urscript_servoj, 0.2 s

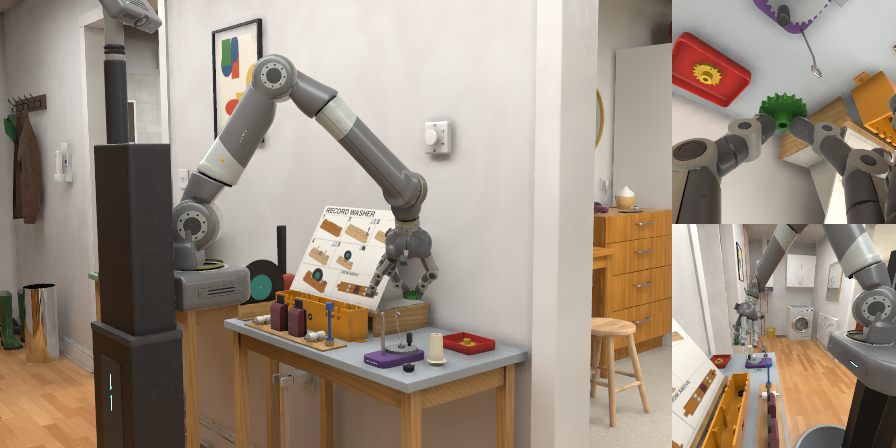R joints 37 24 -5 113 25 52 152, 528 -248 168, 34 26 -91, -57 82 2, 12, tips 0 -20 176, 30 100 174, 0 15 177, -30 99 175. Torso joints 756. Camera -768 -1559 501, 62 78 -9, 78 -63 -1
servoj([0.6395, 0.4236, -0.0787, 1.9657, 0.4416, 0.9120, 2.6571])
rq_move(235)
set_thumb([0.000, -0.020, 0.176])
set_index([0.030, 0.100, 0.174])
set_middle([0.000, 0.015, 0.177])
set_ring([-0.030, 0.099, 0.175])
set_torso([0.756])

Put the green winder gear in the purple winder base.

servoj([0.6931, 0.3465, -0.1162, 2.0691, 0.4478, 0.9119, 2.5892])
rq_move(255)
set_thumb([0.000, -0.008, 0.171])
set_index([0.030, 0.098, 0.175])
set_middle([0.000, 0.000, 0.171])
set_ring([-0.030, 0.097, 0.175])
